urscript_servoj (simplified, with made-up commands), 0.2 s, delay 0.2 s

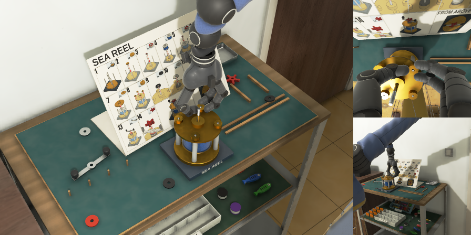R joints 125 25 -127 120 -57 17 -78, 653 -89 133, 0 0 -100, -21 -98 0, 10, tips 0 -18 157, 15 14 159, -15 15 159. Torso joints 673. Base. Camera 54 594 1039, 49 -49 -72, -70 -72 1
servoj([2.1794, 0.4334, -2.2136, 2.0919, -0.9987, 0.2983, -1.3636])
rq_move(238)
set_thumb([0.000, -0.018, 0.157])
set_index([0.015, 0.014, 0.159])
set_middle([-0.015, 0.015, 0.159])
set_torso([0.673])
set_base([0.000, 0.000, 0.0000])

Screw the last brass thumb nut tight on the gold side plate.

servoj([2.1499, 0.4519, -2.1712, 2.0917, -1.0472, 0.2825, -0.8272])
rq_move(255)
set_thumb([0.000, -0.002, 0.150])
set_index([0.015, 0.002, 0.153])
set_middle([-0.015, 0.003, 0.153])
set_base([0.000, 0.000, 0.0001])
